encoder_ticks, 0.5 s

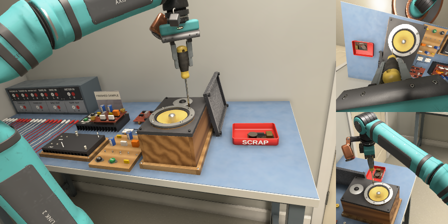R joints 28 -14 96 -1 99 -53, 443 -202 310, 0 -1 -100, -42 91 -1, 33. Camera -232 -413 476, 84 36 -42, 33 -93 -15
2363,1884,3137,2042,3169,1449,33

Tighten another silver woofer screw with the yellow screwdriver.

2366,1883,3137,2048,3167,590,23
